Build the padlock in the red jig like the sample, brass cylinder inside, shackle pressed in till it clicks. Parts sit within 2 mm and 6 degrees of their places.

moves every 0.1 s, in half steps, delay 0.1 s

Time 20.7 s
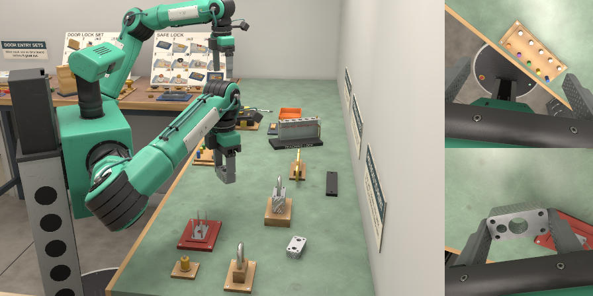C522 R501631518500600501538501407064e447608451 L501590638500600500536500407110e423552688

R467502441498546499500e385450499
R463504427500552500500e356424517
R460506416500556500500e357432527
R462506416500546500500e390468521 L497498501
R467506426498530499500
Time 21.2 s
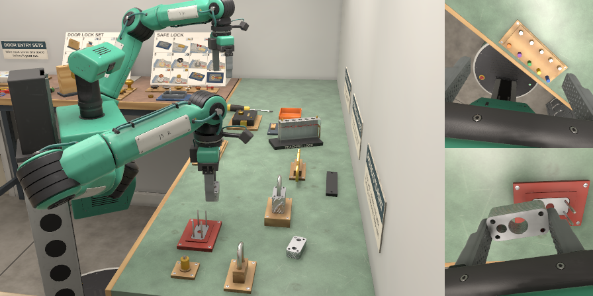C522 R492633498500600501491501400064e415597452 L500589639500600500536500407110e423552688

R477504448498514499500
R486500472
R493498489
hold
R497496501500500500500
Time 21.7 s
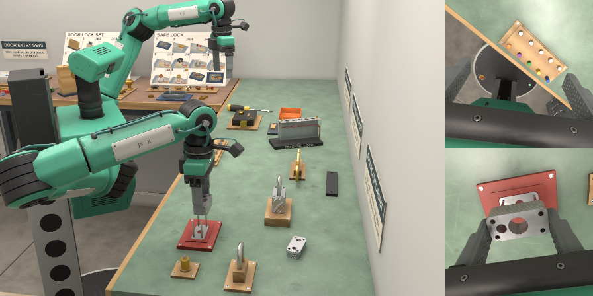C522 R488635487500600500481500402064e403597454 L501590638500600500536500407110e424552688

hold
R495498503
R489502503
R484508503502500501500
R484510503
R489512503
R493510502
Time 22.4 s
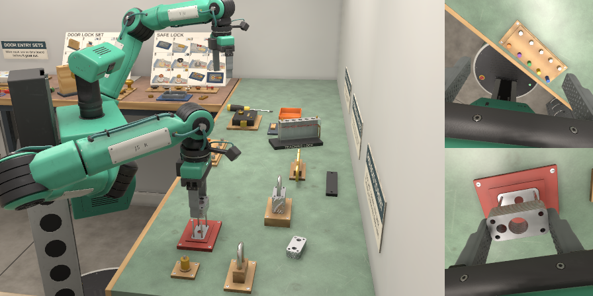C522 R485637488500600501481501402064e400598454 L501590638500600500536500407110e423552688

R497508501
R497510501
R497510501
R497504501500500500500
hold
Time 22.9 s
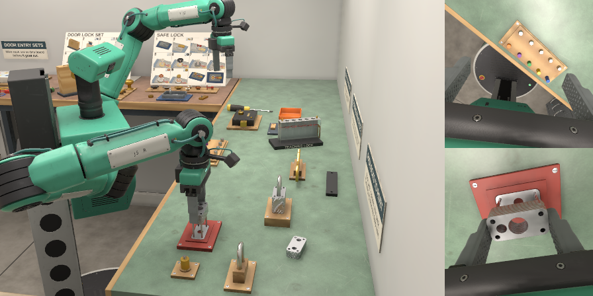C522 R485641488500600501481501402064e399599454 L501590638500600500536500407110e423552688

hold
R497502501
R497510501
R497518501
R497524501
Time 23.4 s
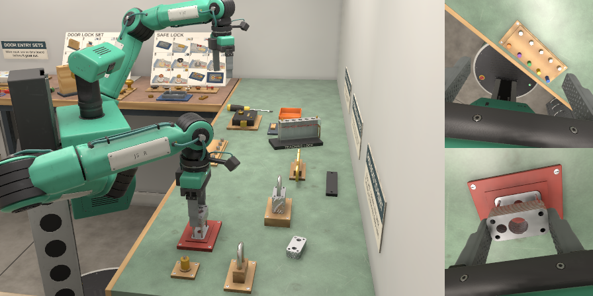C522 R485644488499600501481501402064e399600454 L501590638500600500536500407110e423552688

R497530501
R497528501
R497518501
R497508501
hold
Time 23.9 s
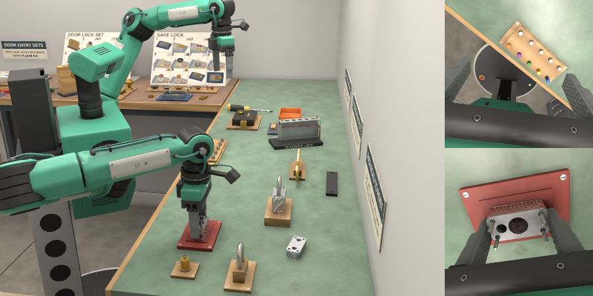C522 R485650488499600501481501402064e399601453 L501590638500600500536500407110e423552688

R497500501500500500512
hold
hold
hold
R497496501
R497486501
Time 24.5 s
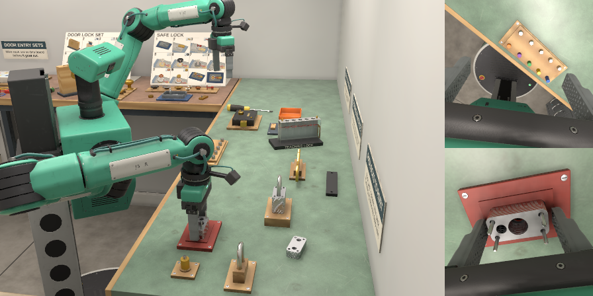C522 R485651488499600501481501402076e399601453 L501590638500600500536500407110e424552688

R497472501
R497454501
R498442499
R497440491
R494450479
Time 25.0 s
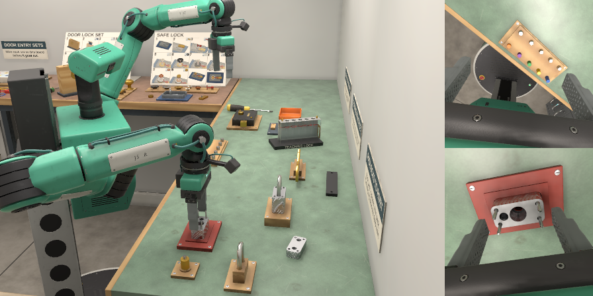C522 R485642488499600501481501402076e399599454 L501590638500600500536500407110e424552688

R490464453
R488478425498500499500
R486492407
R487504403498500499460
R487510410498500499460
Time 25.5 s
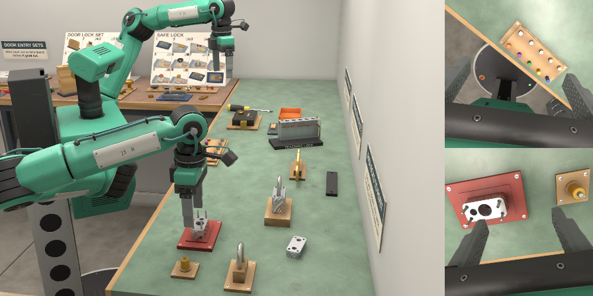C522 R483634472500600501481501402076e394600455 L501590638500600500536500407110e424552688

R488512420498500499460
R491510444498500499475
R494508467
R496504486
hold
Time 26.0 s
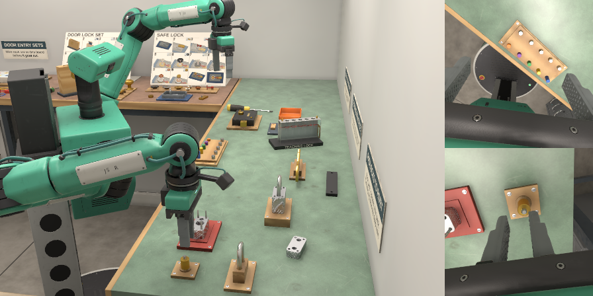C522 R481637454500600501481501402024e390604455 L501590638500600500536500407110e424552688

hold
hold
R493506502
R489516501
R489530501
R493538502503500499500
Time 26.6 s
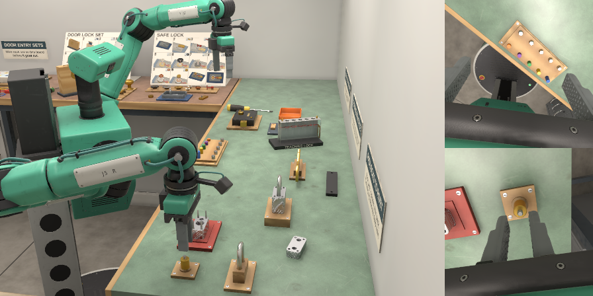C522 R480640453500600500481500402024e389604455 L501590638500600500536500407110e424552688

R495530503
R497516501
R497506501
hold
hold
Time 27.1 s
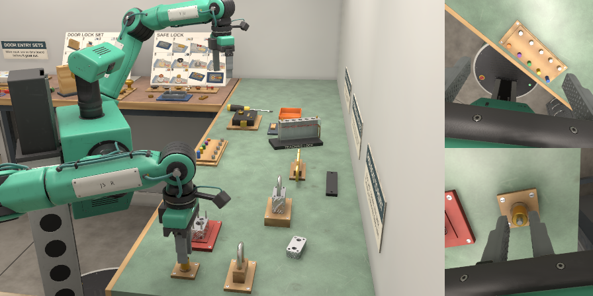C522 R479647453501600501481501402024e387607455 L501590638500600500536500407110e424552688

R497496501500500500476
hold
hold
hold
hold
R497486501
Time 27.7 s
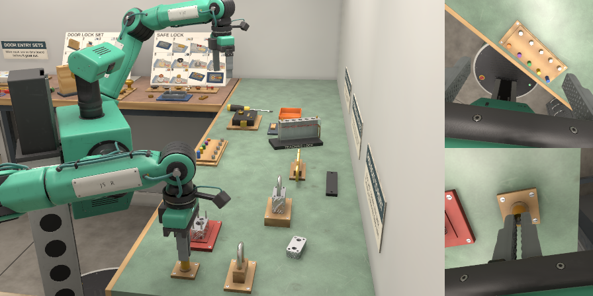C522 R479647453501600501481501402007e387607455 L501590638500600500536500407110e424552688

R497472501
R499450510e513490498
R503432524
R510432547
R515442570498500499500
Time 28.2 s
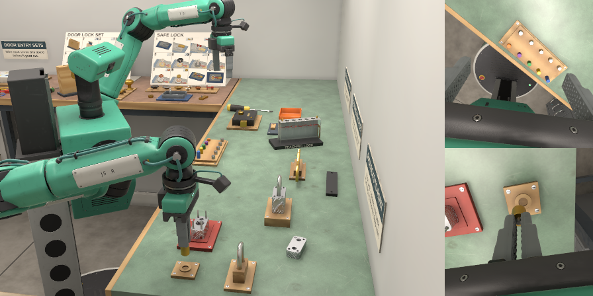C522 R479637455501600501481501402007e389604455 L501589638500600500536500407110e424552688

R520464588
R521486597500500500500
R520502595
R517510583
R512510561
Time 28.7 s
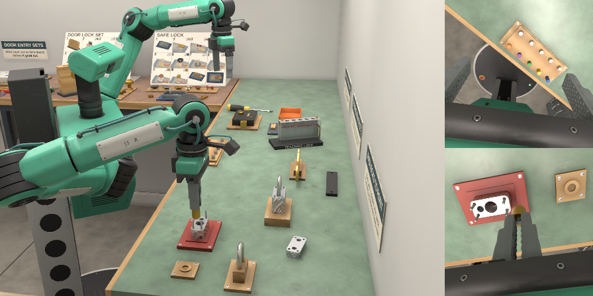C522 R485629478500600500481500402007e398597455 L501590639500600500536500407110e424552688

R507508538
R502504520
hold
hold
hold
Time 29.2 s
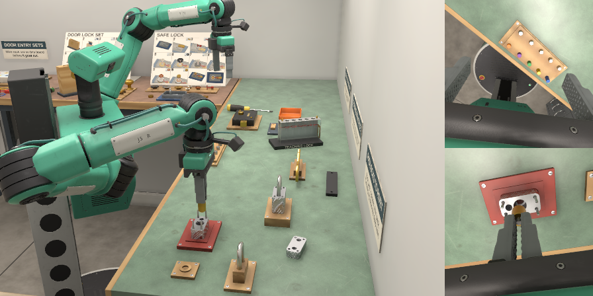C522 R488631488500600500481501402007e403595455 L501590638500600500536500407110e423552688

R493506502
R489512503
R489514501
R491516501503500499500
R496522501
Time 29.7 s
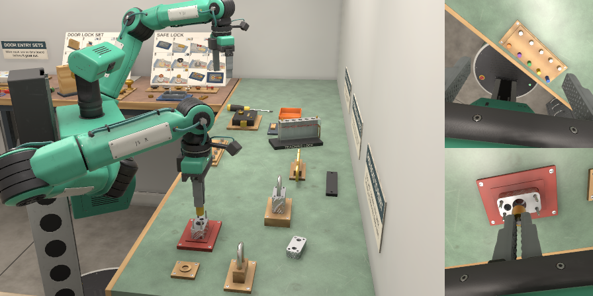C522 R486634488500600501481501402007e401596455 L501590638500600500536500407110e423552688

R497524501500500500500
R497520501
R497512501
R497510501
R497510501
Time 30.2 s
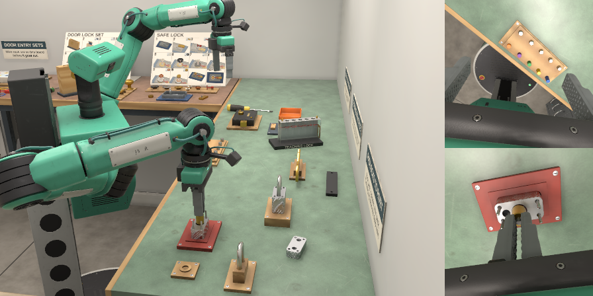C522 R486640488500600502481502402007e400598454 L501590638500600500536500407110e424552688

R497506501
hold
hold
R497504501
R497512501
R498516499
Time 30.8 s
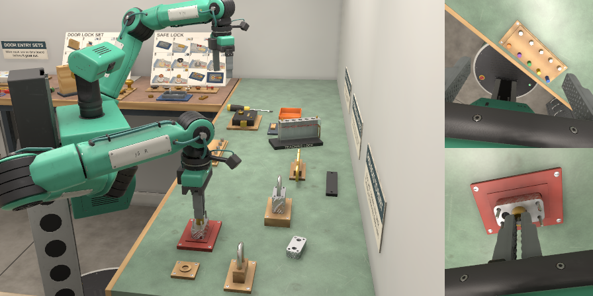C522 R486642488500600501481501402007e400599454 L501590638500600500536500407110e424552688

R497514501
R497510501
R497506501
hold
R497500501500500500510
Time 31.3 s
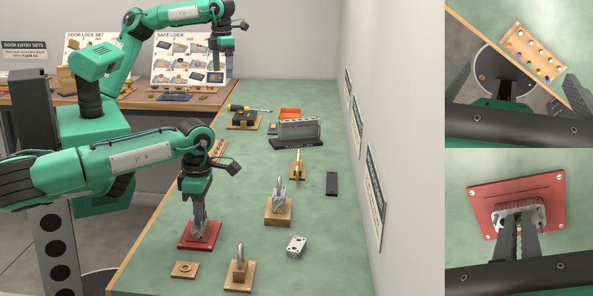C522 R486646488500600501481501402007e400599454 L501590638500600500536500407110e424552688

R497498501500500500507
hold
hold
hold
R497486501
R499472502
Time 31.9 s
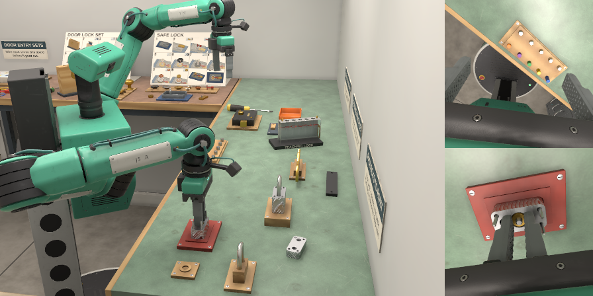C522 R486646488500600501481501402014e400599454 L501590638500600500536500407110e424552688

R502458501
R507450498
R533456490500504500500
R561468482500508500500
R581484476500512500500
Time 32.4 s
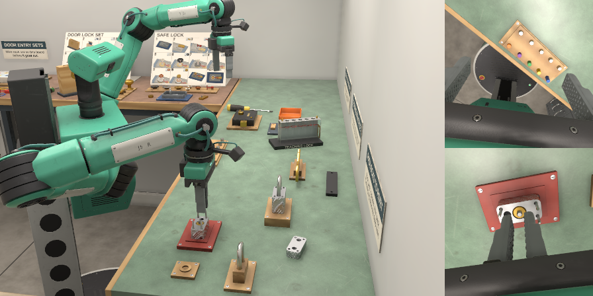C522 R489636487500600501480501402014e404596454 L500589639500600500536500407110e424552688

R593496473500514500540
R598504471499516497540
R598510471499516497540
R595514472499516497540
R595518474498516499529
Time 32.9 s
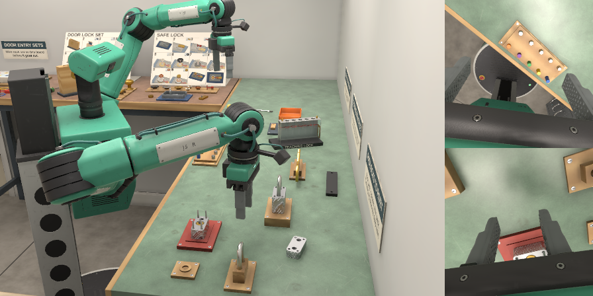C522 R515635479500600501467501405055e427595453 L501590638500600500536500407110e423552688

R588520474498512499500
R576520478501510498500
R554514484
R531508489499502497500
R511502497
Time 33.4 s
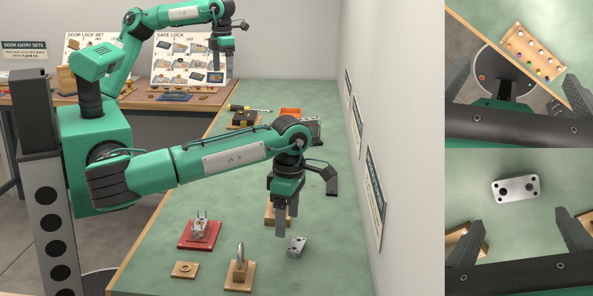C522 R537641472499600501458501409084e447600454 L501590638500600500536500407110e423552688

R502498501
hold
hold
R503504499
R506514494
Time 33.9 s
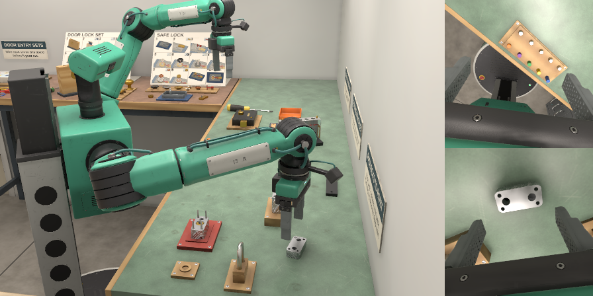C522 R539642472500600500458500409084e449601454 L501590638500600500536500407110e423552688

R509530492
R510542495
R505542497
R500536500
R497524501
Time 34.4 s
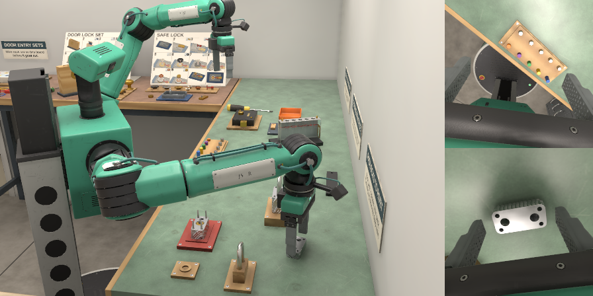C522 R542651470500600500458500409084e450605453 L501590638500600500536500407110e423552688

R497514501
hold
hold
R498496499500500500460
R496496501500500500460
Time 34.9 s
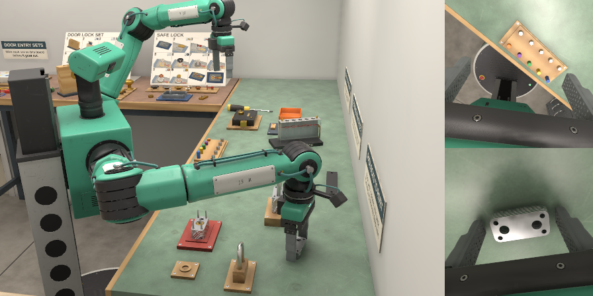C522 R542655470500600500458500409084e450606453 L501590638500600500536500407110e423552688

R496498501500500500460
R497498501501500498490
R497496501501500498490
R497486501500500500490
R496470501
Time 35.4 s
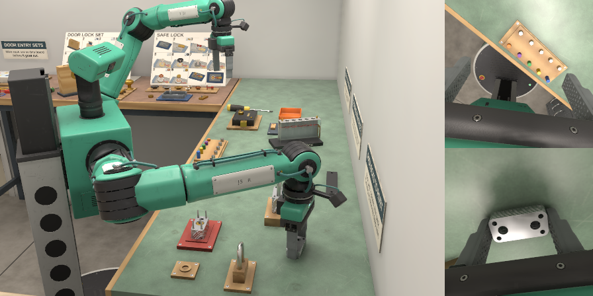C522 R541654470500600500458500409064e450606453 L501590638500600500536500407110e423552688

R489444503500498500500
R477424507500496500500
R455418515500492500500
R434426523498488499500
R415442529498486499500e432458503
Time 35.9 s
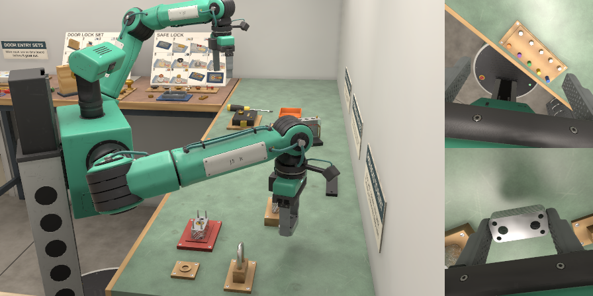C522 R535639472500600500462500408064e447601453 L501590638500600500536500407110e423552688

R404460532500486500500e413446510
R399478533500488500500e410466505
R397492534499488502500e414490500
R397502534501486503500e416500500
R399508533501486503500
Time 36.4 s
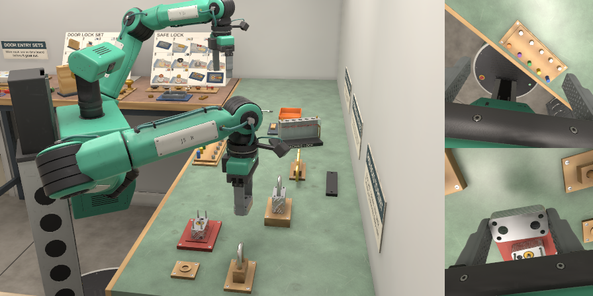C522 R509632481501600500473500404064e424593454 L500590638500600500536500407110e423552688

R404512530499488502500
R416514527499492502500
R439512520500496500500
R464508514500498500500
R483504507
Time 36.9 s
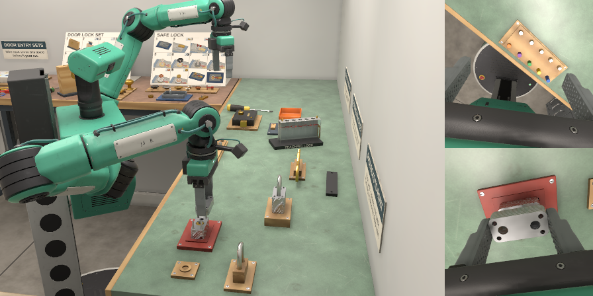C522 R489635487501600500481500402064e403595455 L500589638500600500536500407110e423552688

R493498502
hold
hold
R493500502
R491506501
R491508501
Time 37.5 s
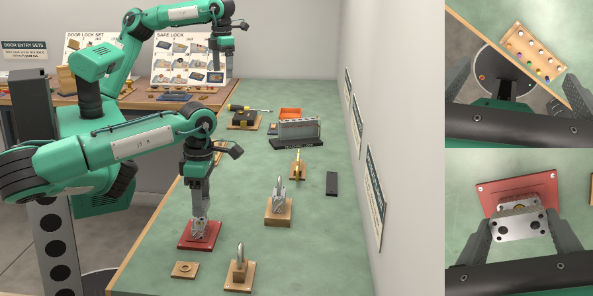C522 R487636488500600500481500402064e401595455 L501590638500600500536500407110e424552688

R493506502
R495506503
R496508501
R497510501
R497510501
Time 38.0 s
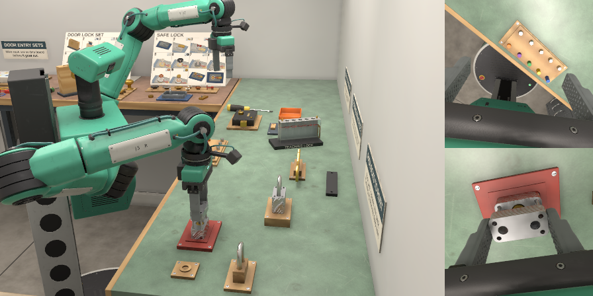C522 R486639488500600500481500402064e400596455 L501590638500600500536500407110e423552688

hold
hold
R497496501
hold
R497498501
R497504501
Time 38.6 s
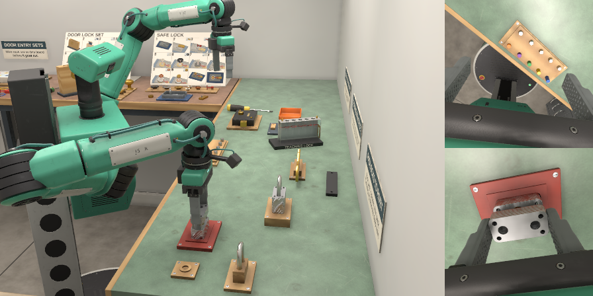C522 R486641488500600500481500402064e400597455 L501590638500600500536500407110e423552688

R497510501
R497510501
R497508501
R497506501
R497504501
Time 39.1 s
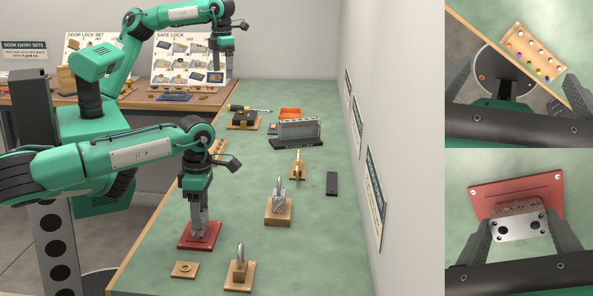C522 R486644488500600500481500402064e400597455 L501590638500600500536500407110e423552688

R497502501
R497500501500500500512
hold
hold
hold
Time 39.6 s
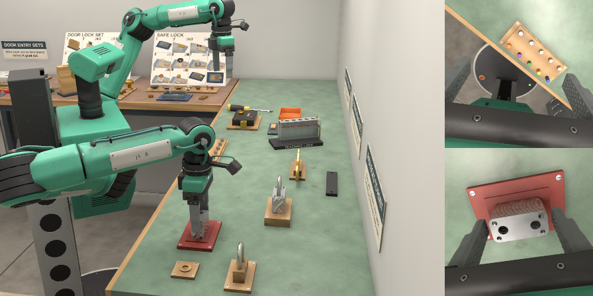C522 R486645488500600500481500402076e400597455 L501590638500600500536500407110e423552688

R497496501
R497486501
R498470499
R499448497
R503432490
R514432471
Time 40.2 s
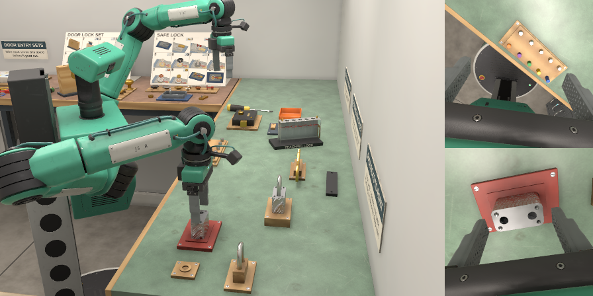C522 R486637487500600500481500402076e400596455 L501590638500600500536500407110e424552688

R525440447
R535456425
R543474411500500500488
R547492408e532490498
R547504408e530478505
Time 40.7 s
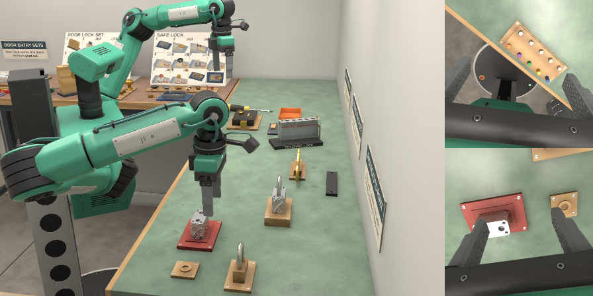C522 R496625469500600501481501402065e406594455 L501590638500600500536500407110e424552688

R540510414e533488502
R535514425
R525514447
R515510467
R504502487
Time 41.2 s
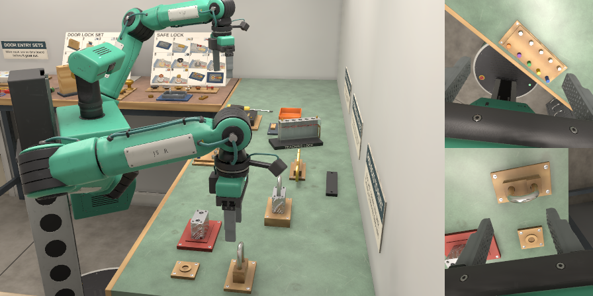C522 R506629449500600500481500402064e414593454 L501590638500600500536500407110e423552688

R499498497
R497498501500500500500
hold
R500500500
R504506499
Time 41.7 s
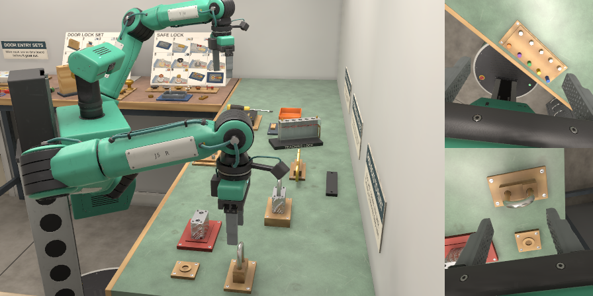C522 R506629448500600500481500402064e415593454 L501590638500600500536500407110e423552688

R511514497
R509528497
R504540499503500499500
R499544502
R497540501
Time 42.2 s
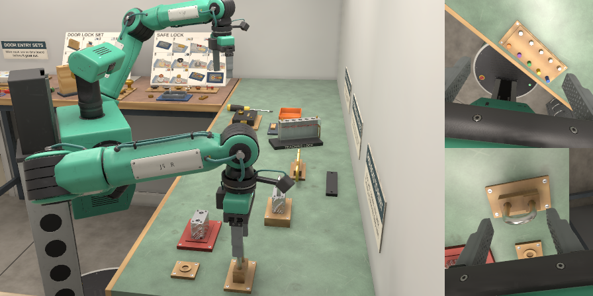C522 R508637447500600501481501402064e417596453 L501590638500600500536500407110e423552688

R497530501
R497518501
R497506501
hold
hold
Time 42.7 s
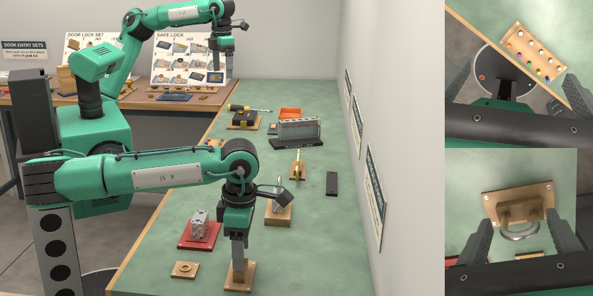C522 R508643447500600501481501402064e416598452 L501590638500600500536500407110e423552688

R497496501500500500460
R497498501500500500460
R497498501498500499460
R497498501500498500460
R497496501500500500490
R497488501500500500490
